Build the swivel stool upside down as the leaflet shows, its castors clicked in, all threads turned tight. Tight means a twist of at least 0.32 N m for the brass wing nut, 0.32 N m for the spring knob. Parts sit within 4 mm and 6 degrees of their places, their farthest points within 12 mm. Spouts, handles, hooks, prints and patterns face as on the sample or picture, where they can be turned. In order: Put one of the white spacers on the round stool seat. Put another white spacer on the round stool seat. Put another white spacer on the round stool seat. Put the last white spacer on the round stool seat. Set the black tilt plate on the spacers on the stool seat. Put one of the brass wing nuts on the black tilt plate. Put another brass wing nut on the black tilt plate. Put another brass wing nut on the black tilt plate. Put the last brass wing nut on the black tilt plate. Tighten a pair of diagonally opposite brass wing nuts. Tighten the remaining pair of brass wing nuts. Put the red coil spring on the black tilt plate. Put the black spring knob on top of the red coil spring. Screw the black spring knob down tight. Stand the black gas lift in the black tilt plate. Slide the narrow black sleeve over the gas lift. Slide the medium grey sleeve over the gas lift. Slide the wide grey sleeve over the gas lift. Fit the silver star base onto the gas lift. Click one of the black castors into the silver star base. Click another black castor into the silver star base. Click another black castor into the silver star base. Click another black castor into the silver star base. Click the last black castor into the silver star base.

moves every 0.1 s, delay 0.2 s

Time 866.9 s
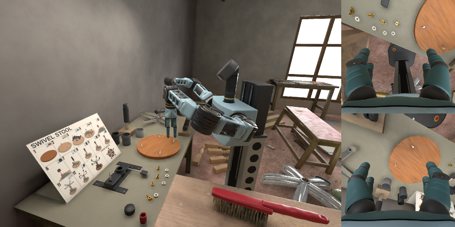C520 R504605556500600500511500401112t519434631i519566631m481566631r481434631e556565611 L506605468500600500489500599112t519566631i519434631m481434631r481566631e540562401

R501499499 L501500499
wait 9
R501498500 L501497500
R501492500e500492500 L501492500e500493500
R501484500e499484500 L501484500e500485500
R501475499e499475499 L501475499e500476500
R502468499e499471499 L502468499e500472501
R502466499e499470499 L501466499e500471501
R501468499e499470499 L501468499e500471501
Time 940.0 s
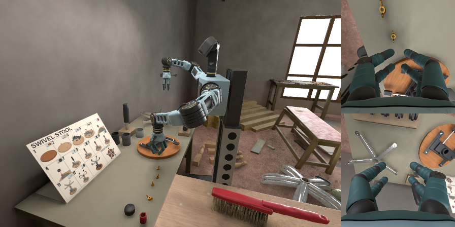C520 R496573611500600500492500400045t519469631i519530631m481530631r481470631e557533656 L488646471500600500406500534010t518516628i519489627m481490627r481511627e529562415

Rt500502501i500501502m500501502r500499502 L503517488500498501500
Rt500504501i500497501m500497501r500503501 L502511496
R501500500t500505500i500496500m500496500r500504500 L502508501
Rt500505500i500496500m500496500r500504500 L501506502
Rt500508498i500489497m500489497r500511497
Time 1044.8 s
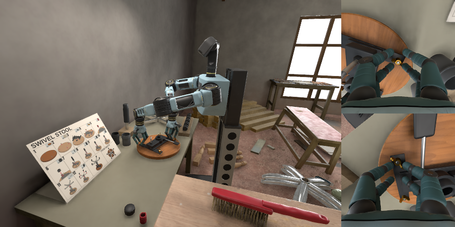C520 R509653541500600500433500425017t518483632i519517631m481517631r481484631e507569612 L453653517500600500402500521016t518516631i519484631m481484631r481516631e496569461

R513503505500579500500 L492502509500579500500
R514503502500582500500t501501499 L494500511500582500500
R514500498500582500500 L497499512500582500500
R513500496500582500500 L500499513500582501500
R512499493500582500500 L502499513500582501500
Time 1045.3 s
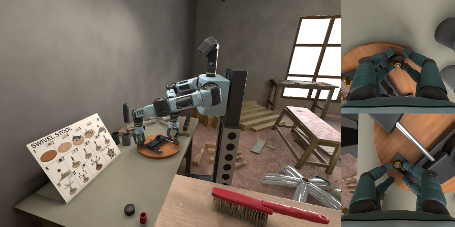C520 R513656543500600500400500504018t518483631i519517631m481517631r481484631e510576615 L450656520500600500453500588016t518516631i519484631m481483631r481517631e496571466

R510500491501581500500i500499500 L505499512501582500500
R507499489501581500500e514530494 L507499510500581500500
R504500488501582501500 L509500509500581500500
R502500487500582501500 L511500507500581500500
R499500487500582501500 L513499505500582500500m500502501
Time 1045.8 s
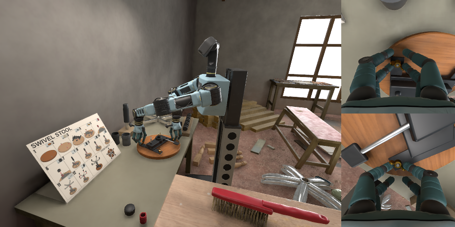C520 R517656540501600500459500591018t519483631i519517631m481517631r481484631e515587615 L451656525500600500559500581016t518516631i519484631m481483631r481517631e496572470

R496500488500582501500t500502500 L513499502500582500500m500502501
R495499490500573500500i500498499 L512499500500574500500m500502500
R498496496500532500500 L506496500500532499500
R503493503500484500500 L498493501500484499500m500502499
R505489508500446500500 L492489501500445500500e498495506
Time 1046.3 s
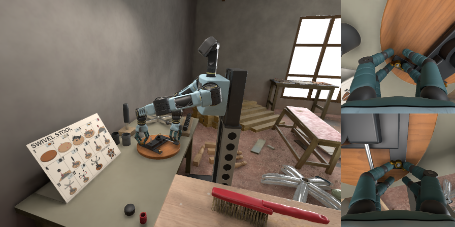C520 R516656535500600500563500577018t519484631i519517631m481517631r481484631e521598611 L455656526500600500599500483016t518516631i519484631m481483632r481517631e496571468

R506487511500427500500 L490487499500427500500m500502499
R503488513500421500500t500499500i500500501 L489488496500421500500
R501491513500419500500i500501500 L490490494500420500500m500499500
R498494513500419500500 L491493491500419500500
R496497512500419500500 L494496490500419501500
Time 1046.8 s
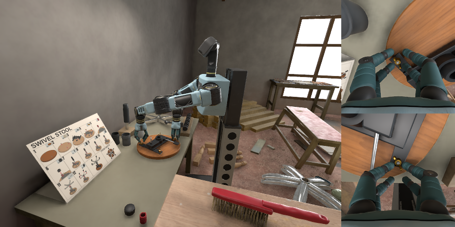C520 R517652538500600500514500599015t519484631i519516631m481517631r481484631e517592614 L453652526500600500593500537016t518516631i519484631m481484631r481517631e495569469

R493498510500419500500 L496498488500418501500
R491499508500419500500 L499499487500418501500
R489499506500419500500 L502499487500418500500
R488499503500418500500 L505499487500419500500
R488500500500418500500 L507500489500419500500e501497490
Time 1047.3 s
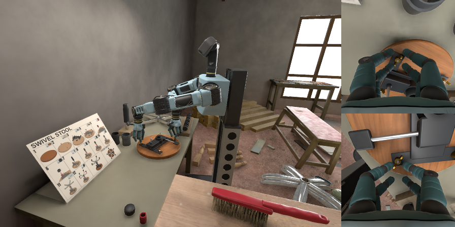C520 R515651542500600500417500556017t519484631i519517631m481517631r481484631e512580617 L450651522500600500507500600016t518516631i519484631m481484631r481517631e495569466

R488502497500418500500 L509502490500419500500
R489507495500419500500 L511507493500418500500
R491511493500423500500 L512511495500422499500
R494510494500444500500 L510510497500443499500
R497506497500467500500
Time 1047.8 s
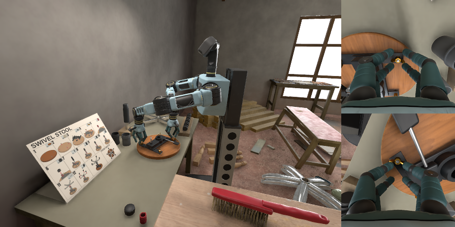C520 R510651542500600500413500450017t519484631i519517631m481517631r481484631e509571615 L452651518499600500414499551016t518516631i519484631m481483631r481516631e496568461

R499502499 L503502500500487500500
hold
Rm500504501
hold
Rm500506502
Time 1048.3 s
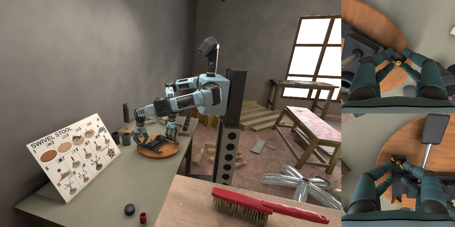C520 R508654541500600500448500415017t519484631i519517631m481514630r481484631e507569612 L454654517500600500400500503016t518516631i519484631m481483631r481516631e497570460

R502502501500512500500 L499501500500510500500
R504505504500532500500m500507502 L496504501500529500500
R506507506500552500500m500507502 L494506502500546500500
R508506507501564500500m500506502 L492505504500558500500
R510504506500569499500m500503501 L492503506500562500500
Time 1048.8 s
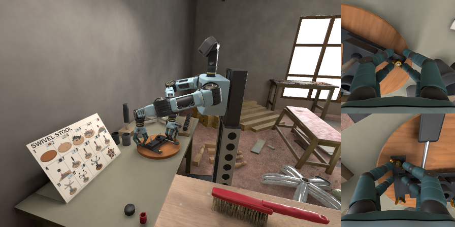C520 R509654541499600500434499425017t519483631i519517631m481516631r481484631e507570612 L453655517500600500402500519016t518516631i519484631m481483631r481517631e497570461

R512503504500570499500e511524510 L493501507500564501500
R513503502500571499500i500500501m500498501 L495501507500554501500
R512502500500571500500m500497500 L498501505500536501500m500502500
R510501499500560500500t501502499i500498500m500497499 Lm500503499
R507501499500540500500 L501501501m500504499
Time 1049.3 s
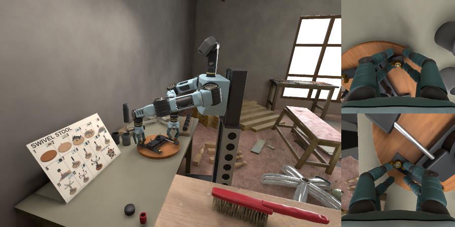C520 R513655543500600500400500507020t518482631i519518631m481520632r481484631e511578616 L450655519500600500444500583016t518516631i519484631m481481632r481517631e496571465

hold
R502501500t502503500i500497500 Lm500504499
Ri500496500 Lm500505499r500498500
Ri500495499
R501501500501505500500t503504499 L501501501500504500500m500506499
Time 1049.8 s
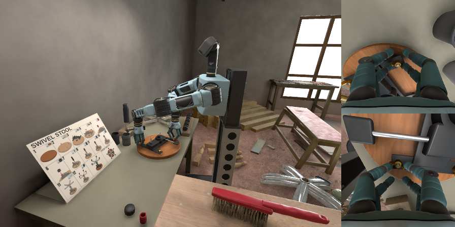C520 R515655542500600499412500548021t517482631i519519632m481517631r481484631e513583617 L450655519500600500452500588016t518516631i519484631m481481631r481518631e496571465

R503501499501519500500 L500501503500518500500
R505501497501534500500i500494499 L500501506500534500500r500497500
R505501497500533500500i500494498 L500501508500546500500m500507498r500497499
Rt503504498i500493498 L500501508500550500500
Rt503505498 L501501507500539501500r500496499
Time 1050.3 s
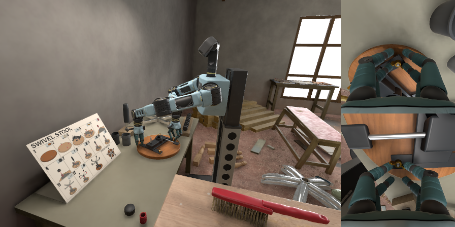C520 R515655542500600500423500564021t518482632i519519632m481517631r481484631e514584617 L450655520500600501470500595016t518516631i519484631m481481632r481518632e496571466

Ri500492498 Lm500508498
hold
R501501501500503499500t504505498i500491497 Lm500509497r500495499
hold
Ri500490497 Lm500510497
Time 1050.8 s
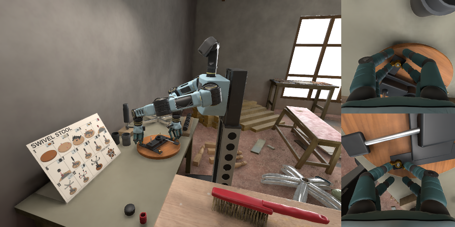C520 R516655542499600500431500572021t518482631i519519632m481517631r481484631e515586616 L449655522500600500507500600016t518516631i519484631m481481632r481518631e496572468

R501501500t504506499i500490497 L501501501500503500500
Ri500489497 Lm500511497r500494499
hold
Rt503506498 Lm500512497
R500501501500500500500i500488496 L502501500500500500500m500512496r500494498
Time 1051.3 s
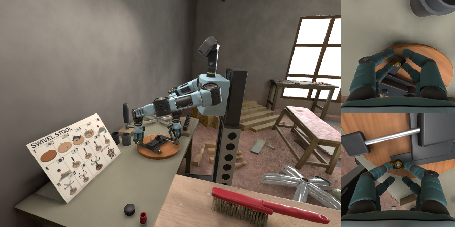C520 R516655542500600500430500572021t519483632i519519632m481517631r481484631e515586616 L449655522500600500507500600016t518516631i519484631m481481632r481518632e496572468

R499501501500496500500i500487496 L502501499500494500500m500513496
R498500502500486500500t503506498 L502499497500482500500
R497500503500474500500i500487496 L502496495500466501500m500513496r500494498
R495494503500462500500 L503489492500456501500m500513496e499491490
R493484503500454500500t502506498i500488496 L504479490500452501500m500511496
R494474502500457500500t500506498 L507474479500461500500t500501500i500499500m500507497r500497499
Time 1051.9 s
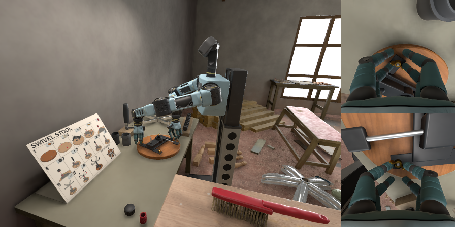C520 R515655542500600500421500562018t520483631i519517631m481517631r481484631e514584617 L450655521500600500490500599016t518516631i519484631m481484631r481517631e496572467

R495467502500469500500i500495498 L511478464m500495501r500502500
R498468501501482500500t498498501i500506502 L514485446500492499500i500498500m500490503r500505501
R499473500t498495501i500509503 L516491433500502499500m500490503
R501482500i500509503 L518494425500507499500t500501500m500492502r500504501
R501490500500499500500t499497501 L519496421500508500500
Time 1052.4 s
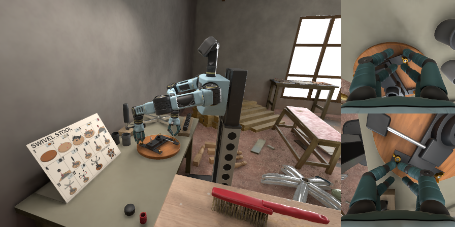C520 R513646543500600500401500516003t521489630i519507628m481517631r481484631e511575618 L452648511499600500447499585018t518517631i519483631m481489629r481514630e497565455

L519496420499509500500t500502500i500499501r500502501
L519497419499509500500i500499500
L520498419499509499500i500499500m500498500r500502500
L520500419500508499500i500499500
L520500419500508499500t500501500i500499500
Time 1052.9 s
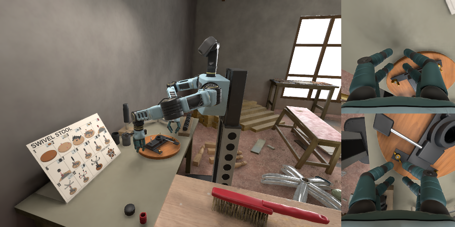C520 R513642543500600500401500513017t519483631i519516631m481517631r481484631e510573618 L458646481499600501455499589022t518519631i519481631m481482631r481518631e510562431

L519501420499508499500i500499500r500501500
L519501420499508500500t500501500i500498500m500499500r500501500
L519501421499508500500r500501500
L519502420499508500500t500501500m500498500r500502500
L519502420499508500500i500499500m500499500
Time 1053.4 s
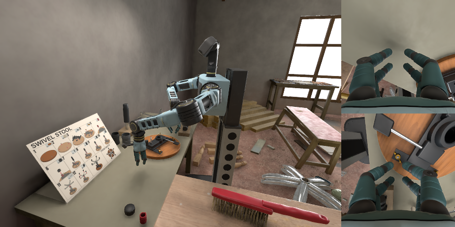C520 R513642543500600500401500513017t519483631i519516631m481517631r481484631e510573618 L465646448500600501466499594024t518520631i519480631m481480631r481520631e528561416

L520503420499508500500t500502500i500499500m500499500
L519504420499509500500m500499500
L519504421499509500500i500499500r500501500
L519506421499509500500i500499500m500499500
L519506424499508500500t500501500i500499500m500499500r500501500
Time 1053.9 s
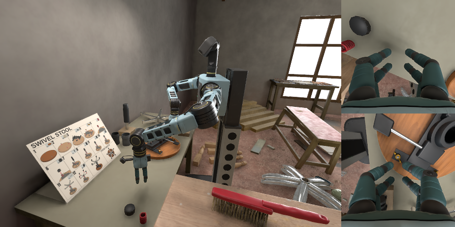C520 R513642543500600500401500513017t519483631i519516631m481517631r481484631e510573618 L472648416500600501476499597028t518522631i519478631m481478631r481522631e541560409

L517507430499507500500i500499500m500499500r500501500
L514506442499506500500
L511505457
L507504474499503500500
L504503487
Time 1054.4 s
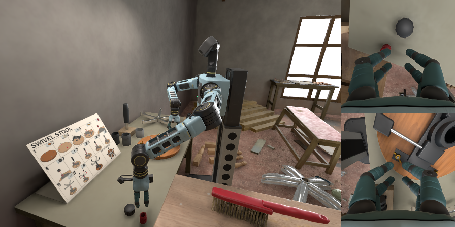C520 R513642543500600500401500513017t519483631i519516631m481517631r481484631e510573618 L478651386500600501487499599030t518523631i519477631m481477631r481523631e543561409

L503502495
hold
L501500501
hold
hold
